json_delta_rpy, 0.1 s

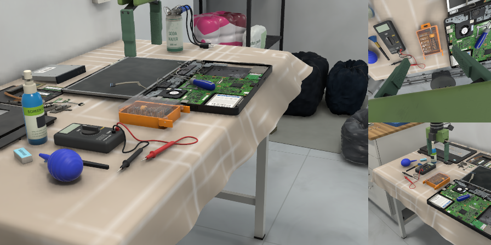R 1005 18 168, 0 0 -100, 1 -100 0, 104. Base. Camera 512 881 386, 40 -84 -37, -91 -42 -3

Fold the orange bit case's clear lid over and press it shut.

{"done": true}
